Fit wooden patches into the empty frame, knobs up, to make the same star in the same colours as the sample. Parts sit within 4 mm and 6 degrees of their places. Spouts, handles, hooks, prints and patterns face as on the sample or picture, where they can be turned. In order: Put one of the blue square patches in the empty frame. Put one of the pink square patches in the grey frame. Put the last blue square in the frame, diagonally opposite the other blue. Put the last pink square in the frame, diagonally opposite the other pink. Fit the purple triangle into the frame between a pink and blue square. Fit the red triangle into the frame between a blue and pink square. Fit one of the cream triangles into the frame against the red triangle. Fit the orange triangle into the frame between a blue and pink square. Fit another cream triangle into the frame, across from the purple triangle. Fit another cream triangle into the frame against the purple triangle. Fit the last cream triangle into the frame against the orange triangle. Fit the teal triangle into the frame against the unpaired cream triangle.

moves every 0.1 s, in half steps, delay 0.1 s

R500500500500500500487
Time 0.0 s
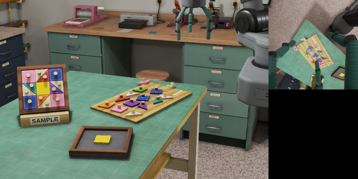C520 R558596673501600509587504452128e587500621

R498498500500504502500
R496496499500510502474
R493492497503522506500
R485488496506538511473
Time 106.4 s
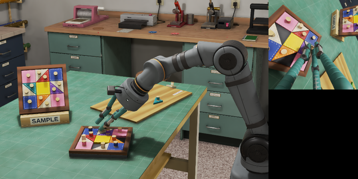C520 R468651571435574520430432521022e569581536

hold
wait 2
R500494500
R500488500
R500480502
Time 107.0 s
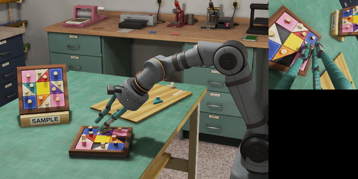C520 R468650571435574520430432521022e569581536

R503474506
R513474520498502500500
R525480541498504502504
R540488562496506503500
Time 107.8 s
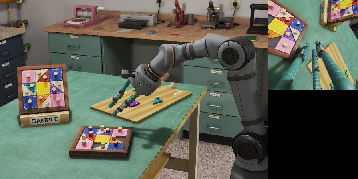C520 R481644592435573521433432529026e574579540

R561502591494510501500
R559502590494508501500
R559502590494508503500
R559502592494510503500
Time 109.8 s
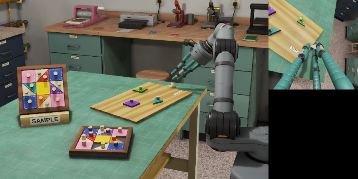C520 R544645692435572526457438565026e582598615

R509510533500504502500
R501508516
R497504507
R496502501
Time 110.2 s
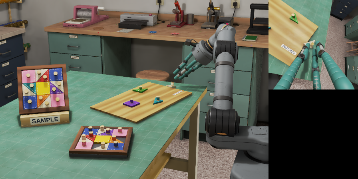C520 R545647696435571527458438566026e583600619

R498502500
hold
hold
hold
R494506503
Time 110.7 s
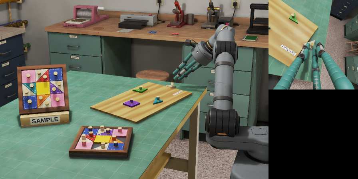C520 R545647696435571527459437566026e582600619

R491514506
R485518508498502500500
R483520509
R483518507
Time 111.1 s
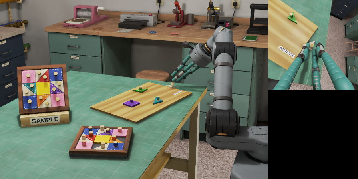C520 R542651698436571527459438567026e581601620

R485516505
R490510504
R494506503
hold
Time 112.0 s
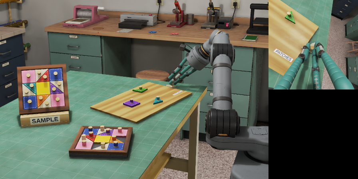C520 R539653699435571527459438567019e580603621

hold
hold
R500492500500500500483
R500482500
R500470500
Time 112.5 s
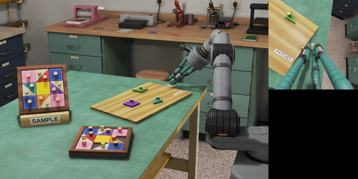C520 R539652699435571527459438567017e580602621

R500460500
R500462498
R497470494
R490482477502498502500
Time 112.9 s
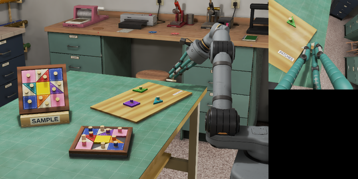C520 R539645699436572527459438567016e580599621

R483492454504496499500
R472496428506494497500
R465498410506492497500
R462498401506492497500
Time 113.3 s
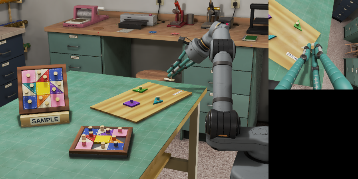C520 R535643687435571528457435563016e577594605

R461498397505492495500
R459500397505490495500
R459500397504490497500
R461498399504492497500e499478407
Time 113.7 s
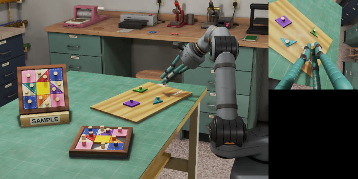C520 R526643664434570528452433557016e575586583

R461498397505492495500
R459498395505492495500
R459498397506492497500
R459498399506490497500
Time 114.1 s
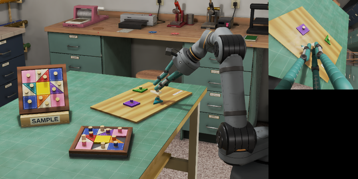C520 R518642641434570527448432551016e576581561

R461498397506490497500
R459498397506492497500
R459498397506492497500
R459498397506490497500
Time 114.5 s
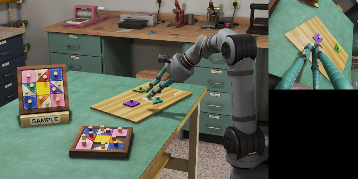C520 R509642619434570527444430544016e580578543

R459498395506490497500
R459498395506492497500
R459498395506492497500
R459498397506490499500
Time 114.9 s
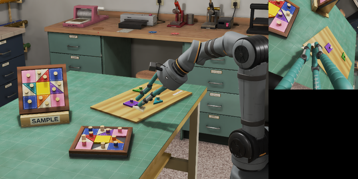C520 R501642596434570526439429536016e587577531

R459498397506490499500
R461500395506492497500
R461500397504492497500
R463502409504494499500
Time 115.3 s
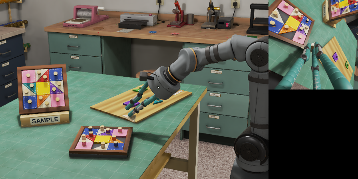C520 R492642573434570526436429528016e592577527

R467504422504494499500
R477506443
R488510463500498500500
R495510483
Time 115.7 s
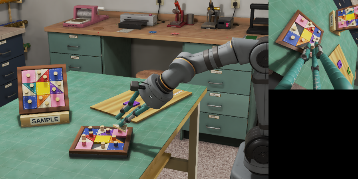C520 R487642559433570526434429524016e591577526

R499506496
R500504502
hold
hold
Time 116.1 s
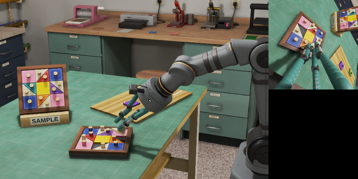C520 R486644557433570525434428524016e591577526

hold
R500506500502500500500
R500514500
R500520500502500500500
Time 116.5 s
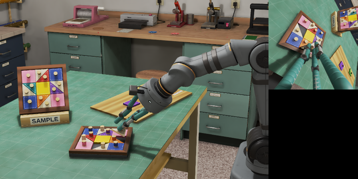C520 R486645557433570526434428523016e590577526

R500522502
R500520500
R500516498
R500514500
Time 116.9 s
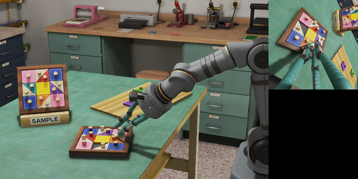C520 R486650557433570526434428522016e589577526

R500512502
R500508502
R502506502
hold
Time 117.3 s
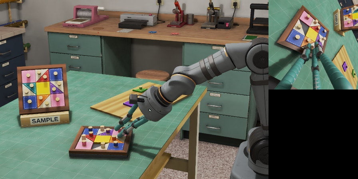C520 R486651557433569526435428523016e589578526

hold
R502504500502500498510
R502504500502500498506
R500502500
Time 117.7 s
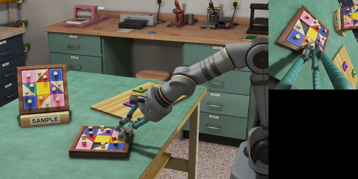C520 R486652557433569526434428522023e589578526

hold
hold
hold
R500494500
R500488500
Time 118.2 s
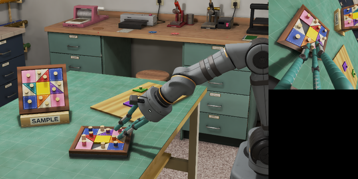C520 R486651557433569527434428522022e589578526

R500480502
R503474506500502500500
R510474523498508500500
R519478542498516498504
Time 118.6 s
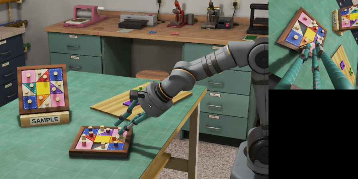C520 R487646559434570528435428524022e591577526

R529488568498526498500
R536494585500534500500
R542496595500538498500
R544496598500540498500
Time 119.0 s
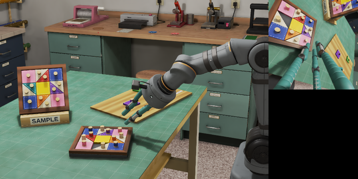C520 R495644576443571541441429539026e590577527

R544498600498540498500
R544498598498538500500
R544498600500540500500
R544498598500540498500
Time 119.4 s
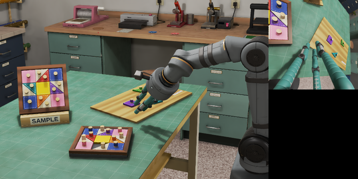C520 R504644598457572555456430556026e586577530

R542498599500538498500
R544498598500538500500
R544498598498540500500
R542500597498538500500
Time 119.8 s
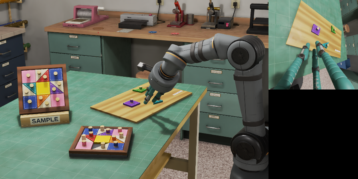C520 R514643620475573564474431568026e577578538

R537504591500534500500
R533504580500530500500
R524504559500520500500
R512508539502512500500
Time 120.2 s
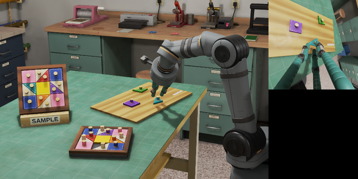C520 R520644637490574567489432573026e569579547

R505508521502506500500
R502504510
R501504504
hold
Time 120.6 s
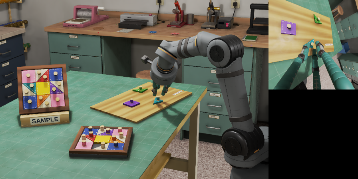C520 R521645640492573568491432573026e568580549

hold
hold
R499506506
R498512512
R499518516
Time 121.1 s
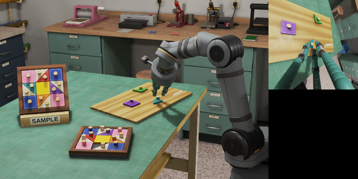C520 R521647641492573568491432573026e567580551

R499520518500502500500
R499518518
R498514514
R499510508
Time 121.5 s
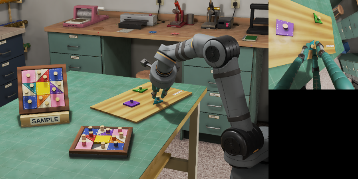C520 R521650644493573568491432573026e565581553

R499506504
hold
R500500502
R500500502500500500489
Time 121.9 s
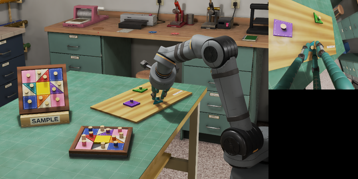C520 R520652646492573568491432573026e564582554

hold
Re503508495
hold
hold
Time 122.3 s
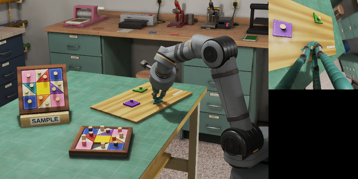C520 R520652646492573568491432573018e564582555

hold
R500494500500500500483
R500486498
R500474498
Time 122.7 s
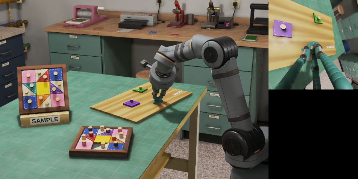C520 R520650646492573568491432573017e565582554

R497466496500496500500
R491466483500488500500
R483472468500478500500
R472482450500466500500
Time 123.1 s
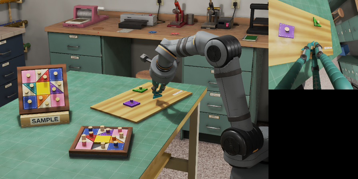C520 R518643642486573567485432571016e568580550

R466494437500456500500
R463498431500450500500
R462498427498450500500
R460498427498448500500
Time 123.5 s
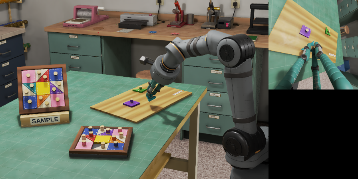C520 R511642627464573558461432562016e576578542

R460498427498448500500
R460498427500448500500e522502488
R458500426500448500500
R462498425500448500500
